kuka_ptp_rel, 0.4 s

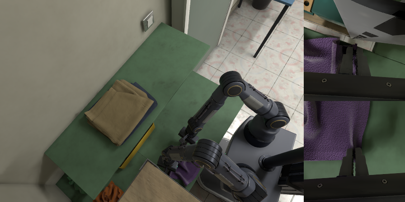R joints -24 58 5 104 -22 14 -31, 419 89 798, 9 37 -93, 98 -21 1, 4. L joints -22 52 -33 105 -27 33 120, 448 286 798, -3 34 -94, 99 11 0, 5. Torso joints 501. Base. Camera 374 346 2070, 26 -31 -91, -88 -47 -10

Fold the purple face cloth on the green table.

R: PTP_REL {A1 0.29, A2 -0.79, A3 0.33, A4 0.18, A5 0.03, A6 0.65, A7 -0.16}
R: GRIP(1.2)
L: PTP_REL {A1 -0.45, A2 -0.72, A3 -0.04, A4 0.09, A5 0.09, A6 0.74, A7 -0.15}
L: GRIP(6.5)
